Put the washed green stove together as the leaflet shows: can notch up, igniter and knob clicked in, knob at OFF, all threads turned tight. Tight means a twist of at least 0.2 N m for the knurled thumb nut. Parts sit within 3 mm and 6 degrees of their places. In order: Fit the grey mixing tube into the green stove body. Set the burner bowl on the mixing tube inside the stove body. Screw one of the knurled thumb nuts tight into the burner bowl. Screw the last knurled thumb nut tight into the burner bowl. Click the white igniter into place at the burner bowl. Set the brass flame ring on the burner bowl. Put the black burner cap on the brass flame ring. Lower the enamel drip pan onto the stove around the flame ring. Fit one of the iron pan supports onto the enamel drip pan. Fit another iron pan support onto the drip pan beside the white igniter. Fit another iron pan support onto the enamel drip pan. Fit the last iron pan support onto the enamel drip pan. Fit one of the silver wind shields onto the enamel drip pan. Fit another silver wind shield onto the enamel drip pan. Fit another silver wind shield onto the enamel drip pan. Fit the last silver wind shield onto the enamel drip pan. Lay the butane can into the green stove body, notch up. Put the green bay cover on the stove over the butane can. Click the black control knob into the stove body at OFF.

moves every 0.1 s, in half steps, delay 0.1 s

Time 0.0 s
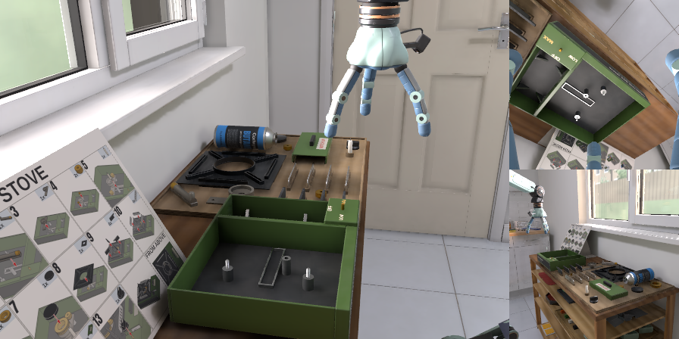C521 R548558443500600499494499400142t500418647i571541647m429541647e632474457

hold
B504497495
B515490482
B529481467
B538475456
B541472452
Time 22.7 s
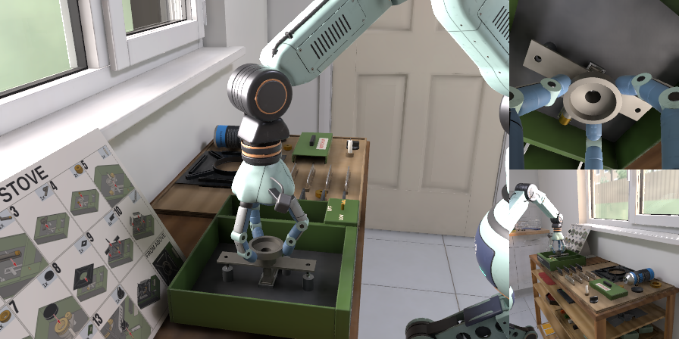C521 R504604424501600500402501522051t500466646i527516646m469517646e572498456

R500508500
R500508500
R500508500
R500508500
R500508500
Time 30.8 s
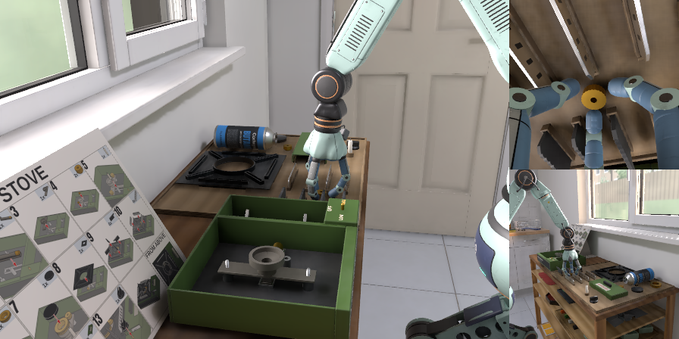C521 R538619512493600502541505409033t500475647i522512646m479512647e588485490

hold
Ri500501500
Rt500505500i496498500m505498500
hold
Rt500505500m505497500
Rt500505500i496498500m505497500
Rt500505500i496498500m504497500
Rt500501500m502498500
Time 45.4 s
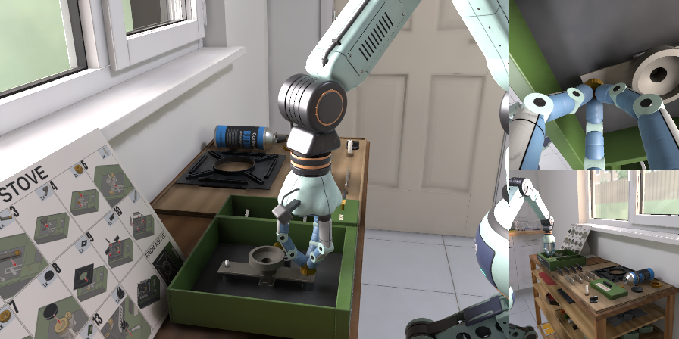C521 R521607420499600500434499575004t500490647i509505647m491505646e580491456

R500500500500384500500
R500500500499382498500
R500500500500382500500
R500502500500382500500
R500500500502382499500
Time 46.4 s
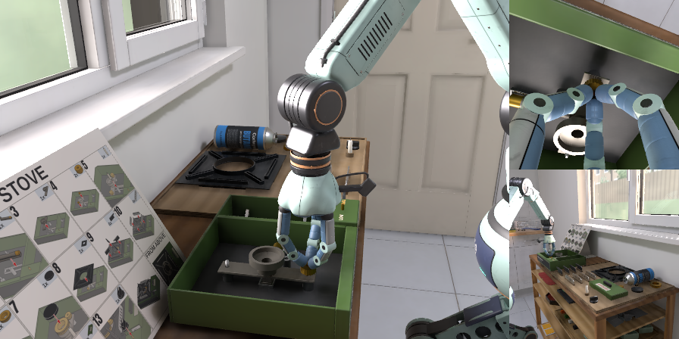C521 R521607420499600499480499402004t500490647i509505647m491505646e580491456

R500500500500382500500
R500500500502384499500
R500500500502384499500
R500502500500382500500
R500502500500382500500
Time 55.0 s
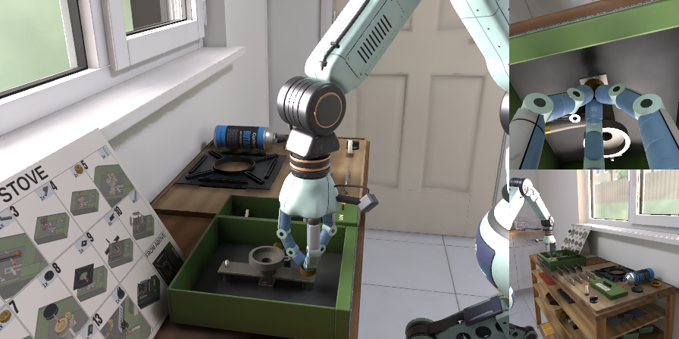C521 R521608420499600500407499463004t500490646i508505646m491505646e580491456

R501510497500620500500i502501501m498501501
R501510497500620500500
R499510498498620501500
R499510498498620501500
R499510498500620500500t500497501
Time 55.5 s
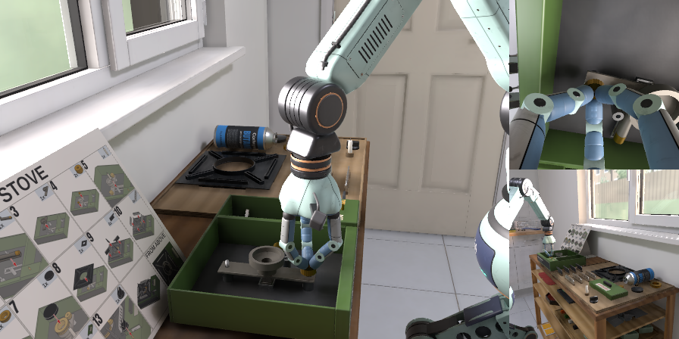C521 R521608420499600500419499558004t500490646i508505646m491505646e580491456

R499510498500620500500i503500501
R499510498498620501500t500497502
R499510498498622501500i503501502
R499510498500622500500
R499510498500620500500t500496502
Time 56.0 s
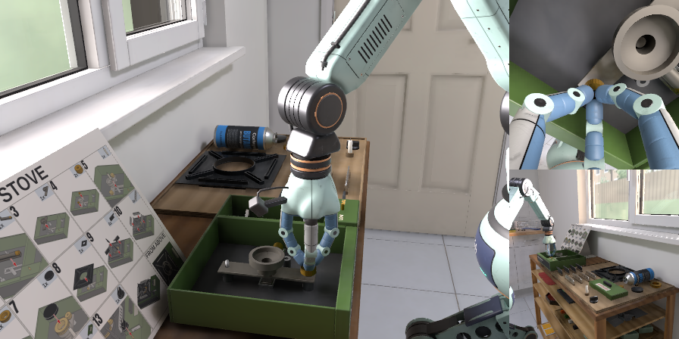C521 R521608420499600500527500596004t500491647i508505647m491506646e580491456

R500508500500596500500
R500500500500550500500
R500494500
Rt500498500i503501501m500499500
Rt500502499i499500499m501499500
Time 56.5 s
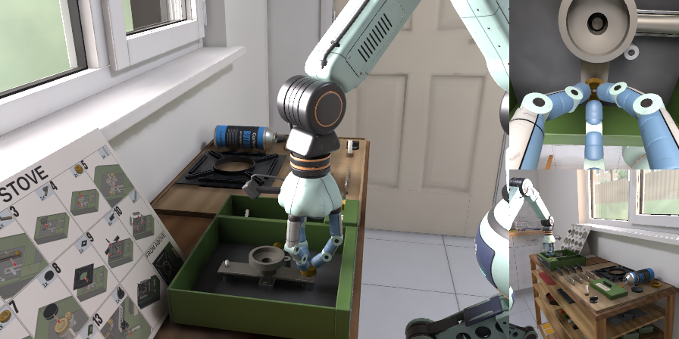C521 R521607420499600500566501576009t500487648i511506648m489506647e580491456

hold
Rt500502499i498499499
R500500500500478500500m501500499
R500502500500432500500
R500502500500398500500
R500502500502384499500
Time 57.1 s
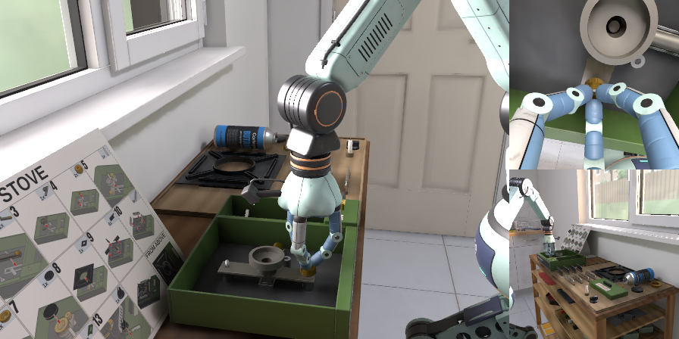C521 R521608420499600500537500593005t500489647i509505647m491505646e580491456

R500500500502384499500
R500500500500382500500
R500500500500384500500
R500500500500384500500
R500500500499384498500
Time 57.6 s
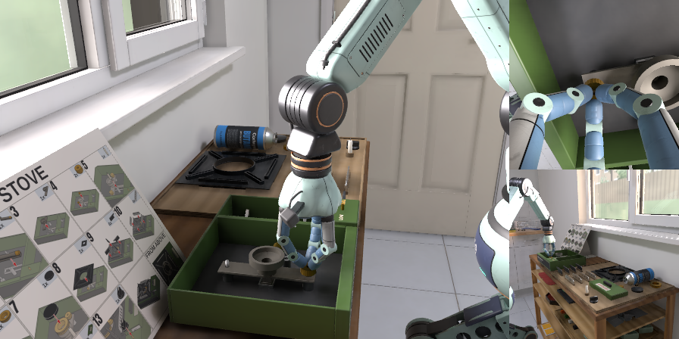C521 R521608420499600500433499575005t500489647i509505647m491505646e580491456

R500500500499384498500
R500500500500382500500
R500500500500384500500
R500500500502384499500
R498502501500384500500
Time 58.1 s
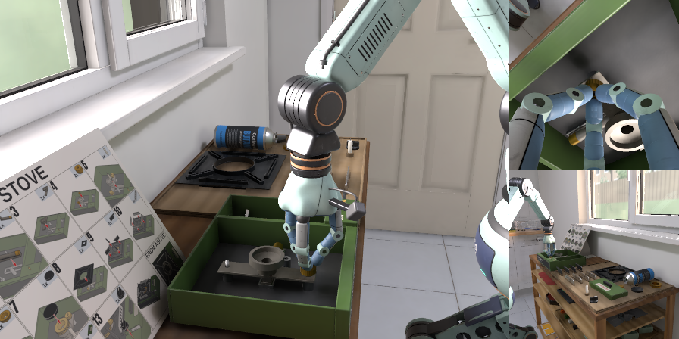C521 R521608420499600499407499464005t500489647i509505647m491505646e580491456

R500502500500382500500
R500500500500382500500
R500500500500382500500
R500500500500384500500
R500500500500384500500
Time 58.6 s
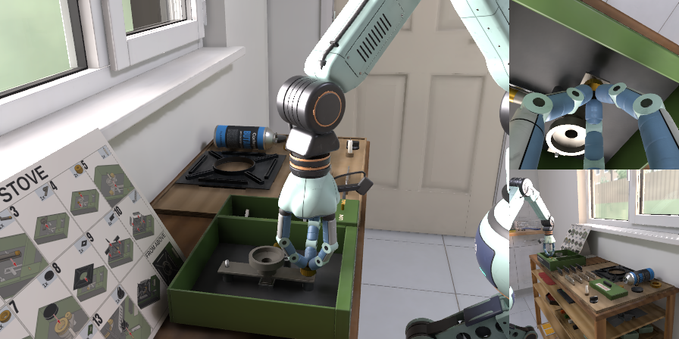C521 R521608420500600499480499402005t500489647i509505647m491505646e580491456

R500500500500384500500
R500500500501382502500
R500500500501384502500
R500500500502382499500
R500500500502384499500
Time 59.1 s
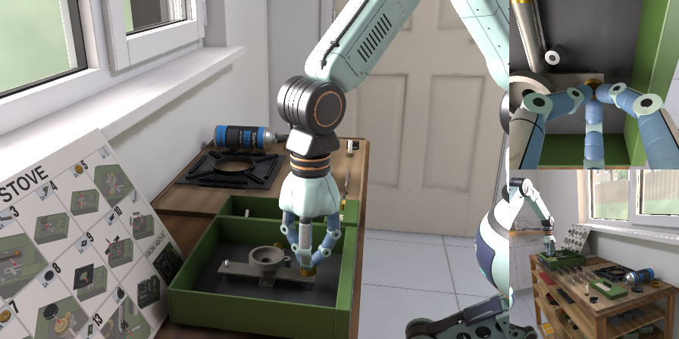C521 R521608420500600499578500438005t500489647i509505647m491505646e580491456

R500500500500382500500
R500500500500382500500
R500504500500406500500
R500510500500452500500
R500510500500510500500
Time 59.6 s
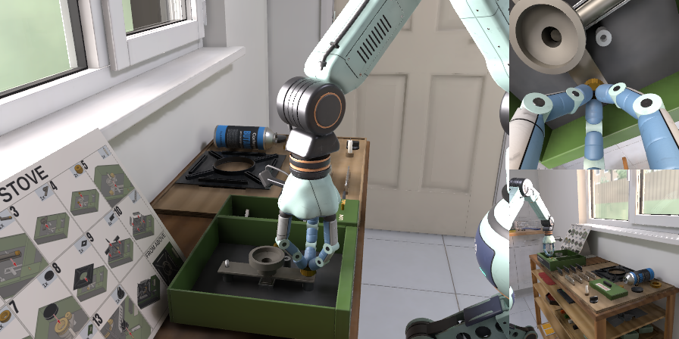C521 R521608420500600500595500532004t500490646i508506646m491505646e580491456

R500510500500568500500
R500510500500606500500
R500510500500618500500
R500510500499618498500
R500510500499620498500m499500501
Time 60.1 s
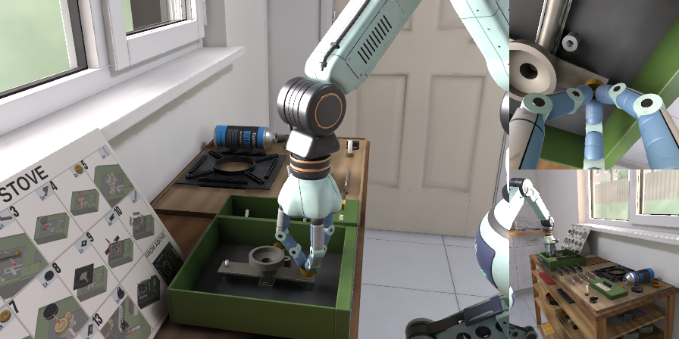C521 R521608420499600500590500457004t500490646i509505646m491505646e580491456

R500510500500620500500
R502510499500620500500
R502510499500620500500i501500501
R500510500500620500500t500500501i501501501
R500510500500620500500
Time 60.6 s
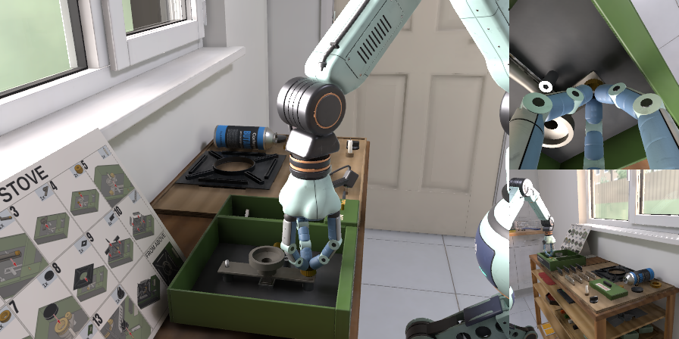C521 R521608420499600500502500400004t500489646i509505646m491505646e580491456

R502510499498620501500
R502512499497620499500
R502512499499620498500
R499512498500620500500
R501512497500620500500
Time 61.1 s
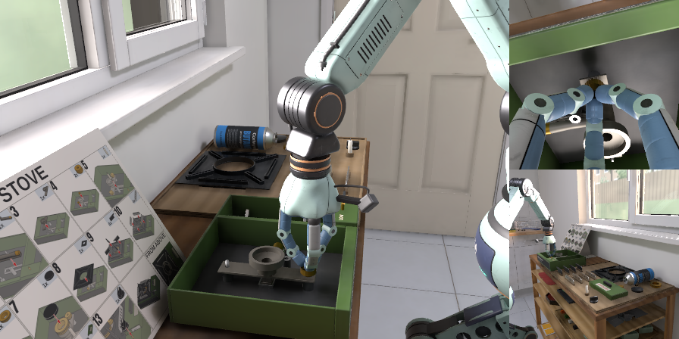C521 R521608420499600500411499454004t500490647i509505647m491505647e580491456

R499512498498618501500t500499501
R499512498498620501500t500498501
R499512498500622500500
R499512498500620500500i502500501
R499512498500618500500
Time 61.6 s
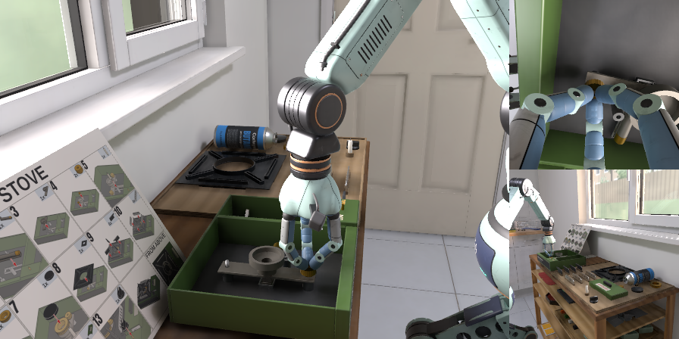C521 R521608420499600500419500559004t500490647i509505647m491505647e580491456

R499512498498620501500m498500501
R500512500500622500500t500497501
R500512500500620500500
R499512498500618500500
R499512498500620500500
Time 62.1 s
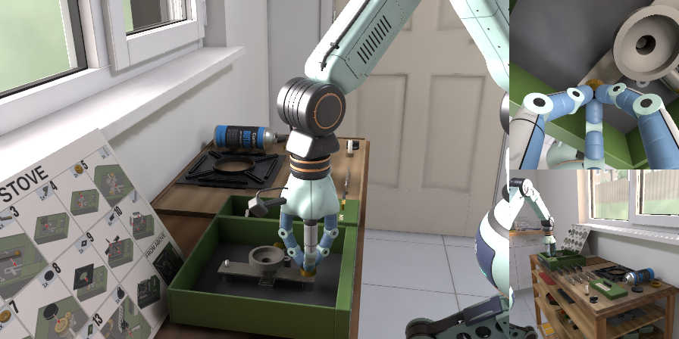C521 R521608420500600500516500599004t500490646i509505647m491505646e580491456

R499508498500596500500i502501501
R500500500500552500500m498501501
R500494500
Rt500499500
Rt500501499i499500499m500500499
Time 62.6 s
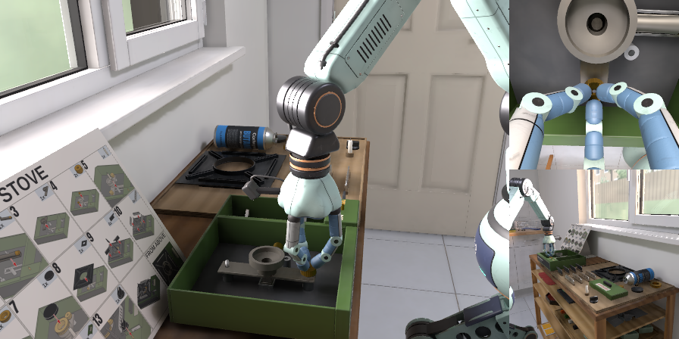C521 R521608420500600500566501575008t500488647i510506647m490506647e580491456

Rt500502499m501499499
hold
R500500500500478500500
R500502500500432500500
R500502500500396500500
R500502500502384499500
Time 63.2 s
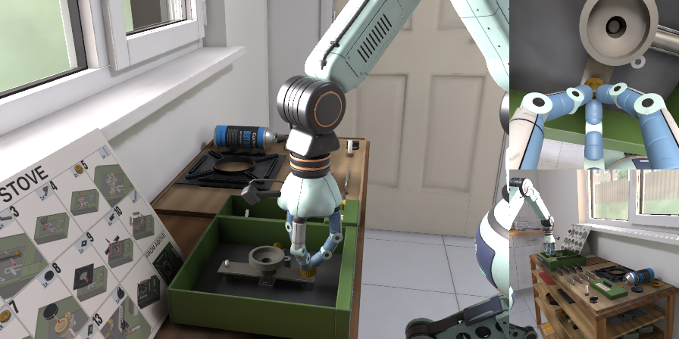C521 R521608420500600500537500593005t500490646i509505646m491505646e580491456

R500500500500384500500
R500500500500384500500
R500500500500384500500
R500500500500382500500
R500500500500382500500
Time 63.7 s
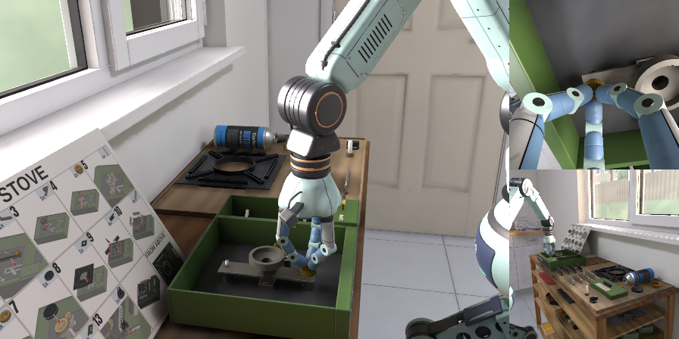C521 R521608420499600500433500575005t500490646i509505646m491505646e580491456

R500500500500384500500
R500500500500382500500
R500502500502382499500
R500502500502384499500
R500500500500384500500
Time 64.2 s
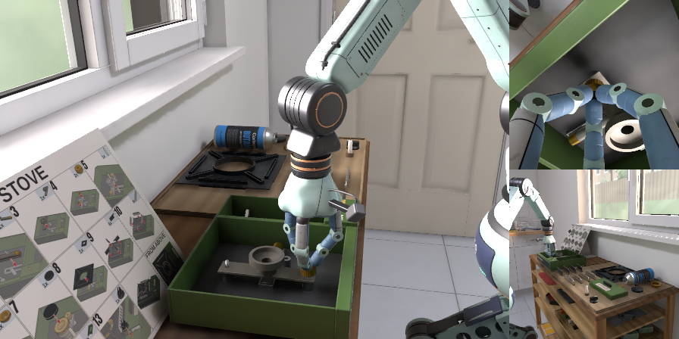C521 R521608420499600500407499464005t500490646i509505646m491505646e580491456

R500500500500384500500
R500500500500384500500
R500500500502382499500
R500500500502384499500
R500500500500384500500
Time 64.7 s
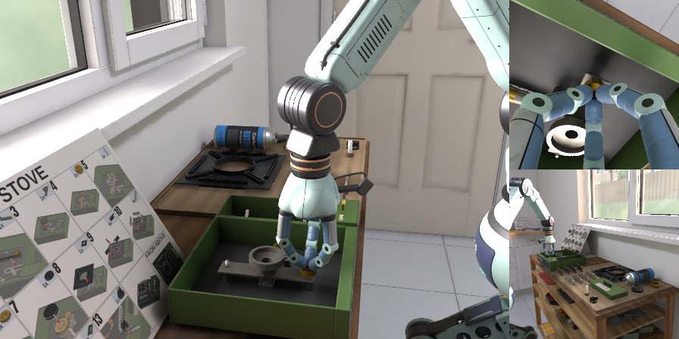C521 R521608420499600500480499402005t500490646i509505646m491505646e580491456

R500500500500384500500
R500500500500382500500
R499500498500382500500
R500500500500382500500
R500502500502384499500
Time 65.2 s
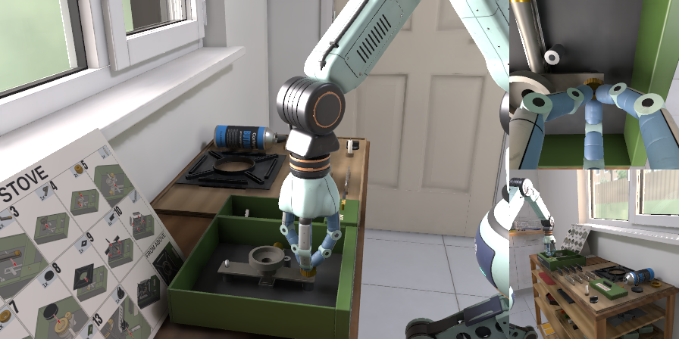C521 R521608420500600499578500438005t500490646i509505646m491505646e580491456

R500502500502382499500
R500500500500384500500
R500502500500406500500
R500510500500452500500
R500512500500510500500
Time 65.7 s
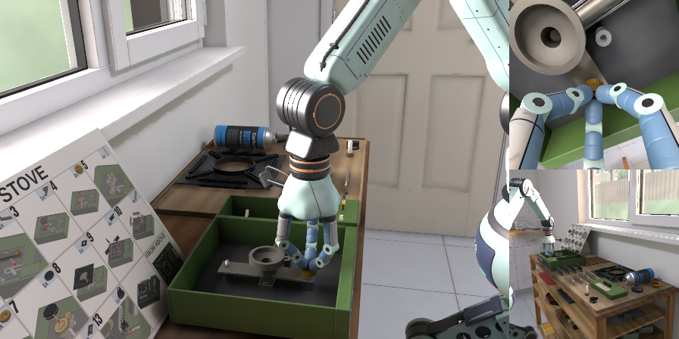C521 R521608420500600500595500530004t500490646i509505646m491505646e579491456

R500512500500568500500
R500512500500606500500t500499501i500500501m500500501
R501512502500616500500t500502499i497498498m503498498
R501512502500618500500t500507497i490494495m509495495
R500512500499620498500t500512494i485491491m515492491
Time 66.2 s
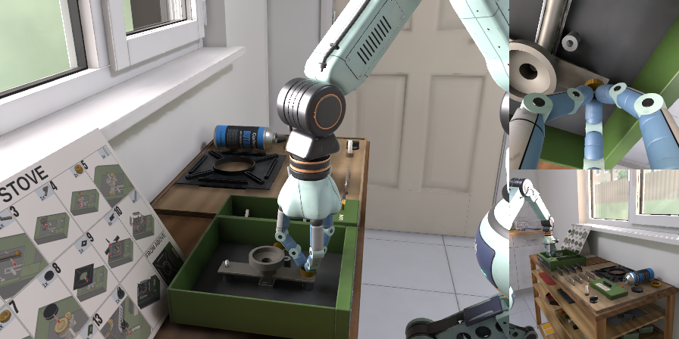C521 R520609420499600500585501447000t500492645i507504645m493504645e579492456

R504510500499620498500i486492491m514492491
R504510500499620498500t500497502i503502502m497502502
R504510500499620498500t500496502
R504510500499620498500t500496503
R504510500499620498500t500496502
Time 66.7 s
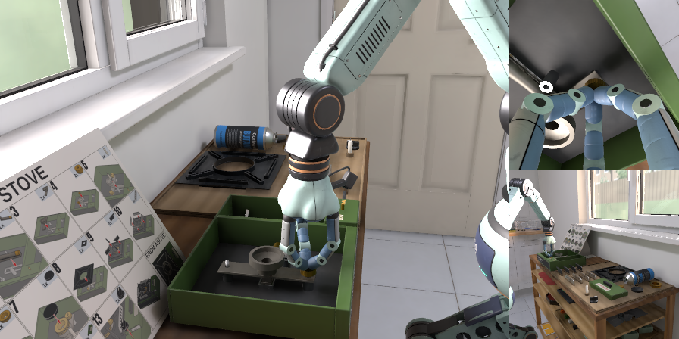C521 R520609420499600499502499400000t500492645i507504645m493504645e579492456

R504510498499620498500t500495503
R504512498499620498500
R504512498500618500500t500495503
R504512498500620500500i502502502m498501502
R503512496497620499500t500494503i502502502m498501502
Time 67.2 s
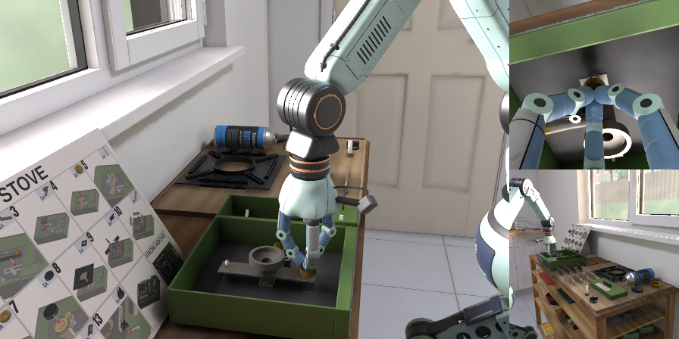C521 R520609421499600500411499454001t500492646i508504646m492505646e579491456

R503512496497620499500i503502502m498501502
R503512496500620500500t500493503m498502501
R503512496500618500500m497502501
R501512497498620501500
R501514497498620501500i503503501m497499501
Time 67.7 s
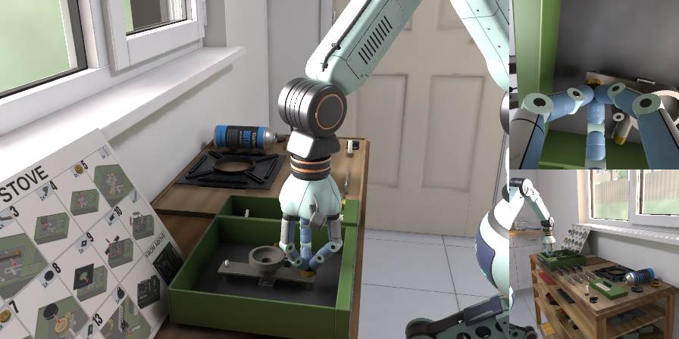C521 R521609420499600500419499559004t500490646i509504646m492507646e580491456

R501514497499620498500m497499501
R499514498499620498500i502504502m496498502
R499514498500622500500t500493503
R499514498500620500500m495496502
R499514498500620500500m495495502
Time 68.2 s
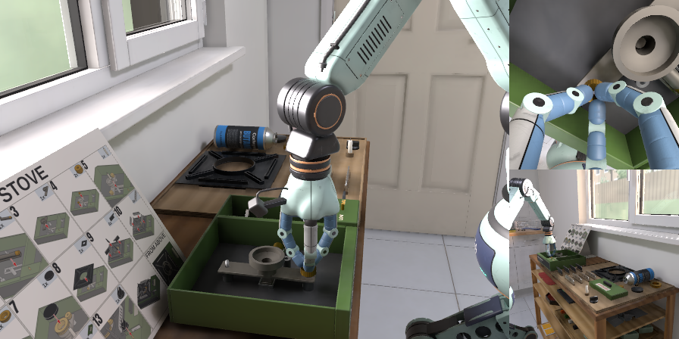C521 R521609420499600500517500599006t500489647i511503647m492508646e579491456

R502510499500598500500t500499501i500506502
R502502499500554500500t500504499i500507502m494494502
R501496497t500505498i500507502
Rt500504498i500505501m495497501
Ri499500500m499500500
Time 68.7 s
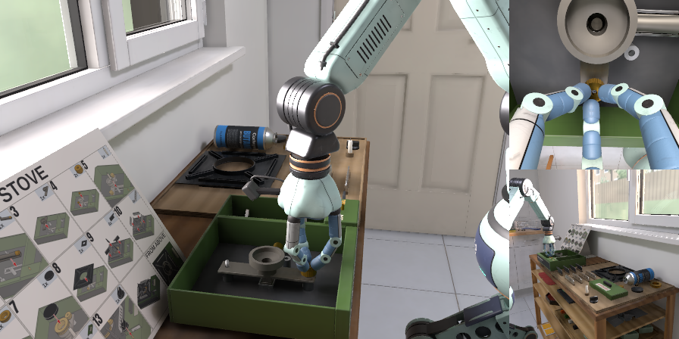C521 R521608420500600500566500575009t500489647i510509648m487502648e580491456

Ri499497499m503502499
Ri499496499m504503499
R500498500500480500500t500490500i508502499m494507499
R500496500500436500500t500488500i511505499m491507499
R500498500500402500500
R500500500500390500500t500495500
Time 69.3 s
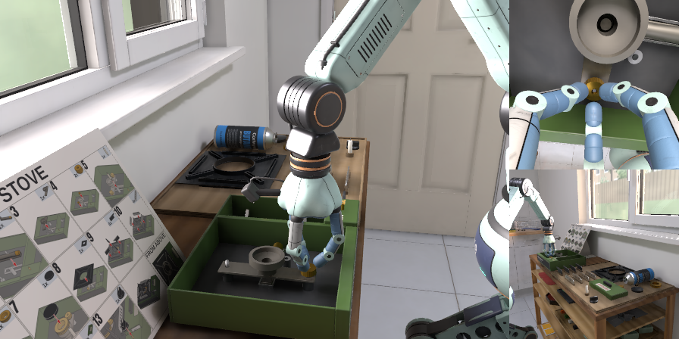C521 R521608420500600500549500587018t500482647i514509647m485508647e580491456

R500500500500388500500
R500500500500388500500m499501500
R500500500500388500500
R500500500500388500500
R500502500500388500500
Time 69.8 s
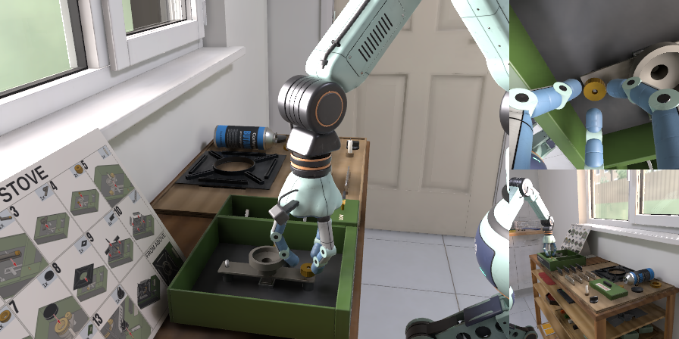C521 R521608420499600500448500586030t500477647i520512647m480511646e580491456

R500502500500390500500
R500500500502390499500
R500500500502388499500
R500502500500410500500
R498502501500454500500
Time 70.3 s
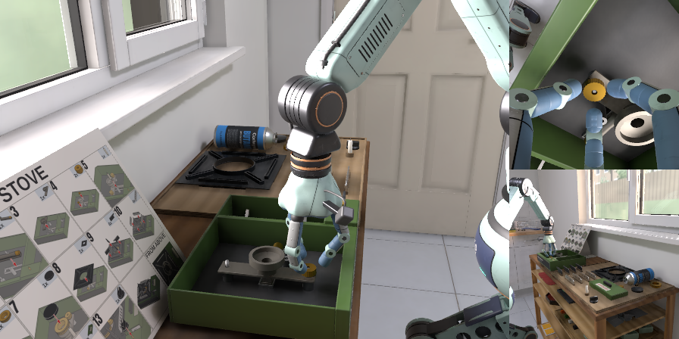C521 R521608420499600500400499497030t500477647i520512647m480511646e580491456

hold
R500500500
hold
R500504500
R500512500
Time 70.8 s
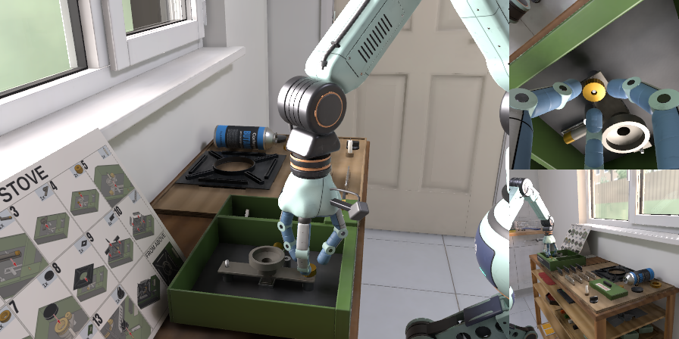C521 R521608420499600500403499477030t500477647i520512647m480511646e580491456

R500516500
R500514500
R500510500
R500506500
hold
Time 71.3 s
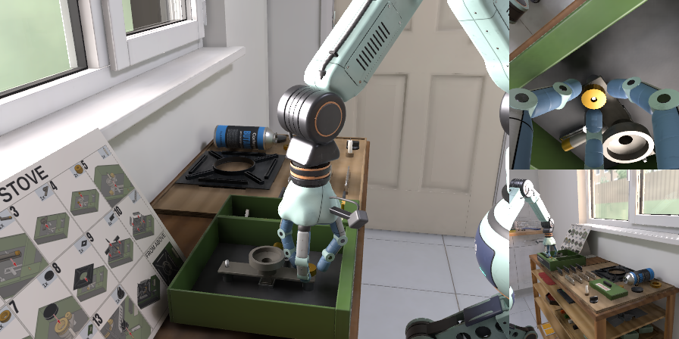C521 R521611420499600500403499477030t500477647i520512647m480511646e578492455

hold
Rt500505500i496497500m504498500
hold
Rt500506500i496497500m504498500
Rt500506500i495497500m504497500
Rt500501500i495498500m500499500
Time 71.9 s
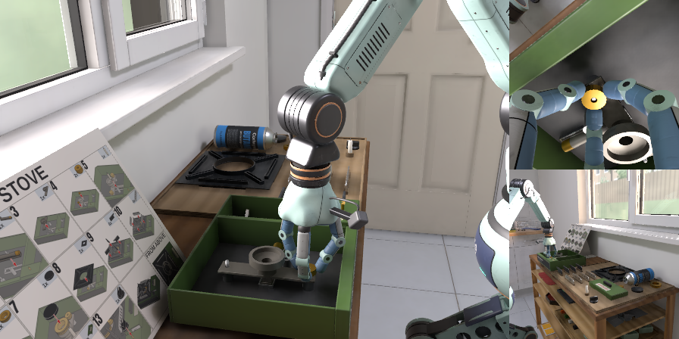C521 R521611420499600500403499477022t500482647i517509647m483510647e578492455

Rt500507497i492496496m508495496
Rt500523487i474485481m527484481
R500502500t500531480i465480470m536479470
Ri467480471m535480471
Ri467480472m534481472
hold
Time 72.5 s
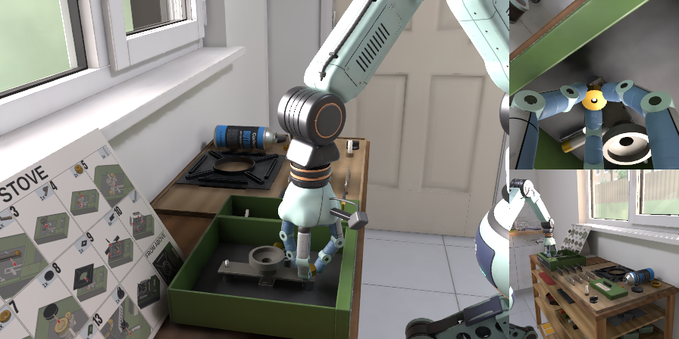C521 R521612420499600500403499477017t500484646i514509646m485507646e578492455

Rm534483473
Rt500532478i464478466m538481467
Rt500536472i460475457m542478458
R499498498500508500500t500537470i458474454m543478455
R499498498500516500500t500537471m543478456
R499498498500520500500
R499498498500522500500
R499498498500522500500
